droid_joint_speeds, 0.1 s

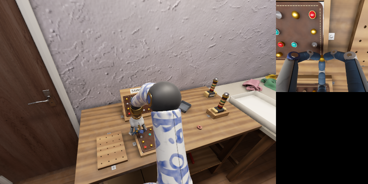R joints 11 32 9 106 -7 44 -57, 511 -31 51, -1 0 -100, 52 86 -1, 11, tips 0 -13 131, 12 6 131, -12 6 131. Torso joints 537. Base. Camera 24 123 729, 78 -26 -57, -32 -95 0

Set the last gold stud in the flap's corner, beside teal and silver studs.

[0.12, 0.10, -0.01, -0.17, 0.00, 0.07, -0.15, 1.00, 0.000, 0.000, 0.000, 0.000, 0.000, 0.000, 0.000, 0.000, 0.000, 0.000, 0.000, 0.000, 0.00]
